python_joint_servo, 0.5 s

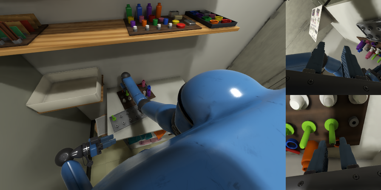R joints 9 37 61 1 -83 -4, 695 -307 902, 25 -2 -97, 8 100 0, 26. L joints 0 -12 123 73 -107 -41, 311 10 1021, -17 -92 -36, 87 3 -50, 36. Torso joints 719. Base. Head -38 52. Camera 89 -46 1638, 48 -38 -79, -62 -78 0
right.servo_j([0.155, 0.639, 1.060, 0.022, -1.443, -0.077])
right.gripper.move(0.026)
left.servo_j([-0.005, -0.209, 2.154, 1.278, -1.867, -0.709])
left.gripper.move(0.036)
torso.move(0.719)
base.move(0.000, 0.000, 0.000)
head.move(-0.669, 0.913)

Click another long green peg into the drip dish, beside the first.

right.servo_j([0.155, 0.655, 0.855, 0.025, -1.253, -0.089])
